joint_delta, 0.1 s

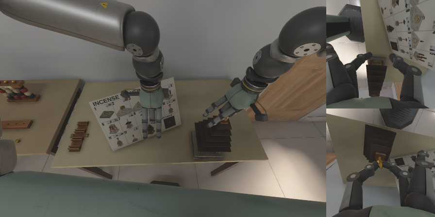R joints 130 47 -121 130 -69 21 58, 413 -208 318, -1 6 -100, -37 93 5, 5, tips 0 -13 144, 23 88 141, 0 10 146, -23 78 145. L joints 118 23 -107 124 -71 18 15, 405 68 304, 0 0 -100, 100 8 0, 39, tips 0 30 145, 23 -102 129, 0 -27 146, -23 -98 133. Torso joints 805. Base. Camera 126 6 741, 57 5 -82, 9 -100 0

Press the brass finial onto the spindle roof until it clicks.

R493501496500503491498495t500527485i500502499m500459470r500500500 L500499499498500501498500t500500500i500499499m500499500r500496497 B500500500
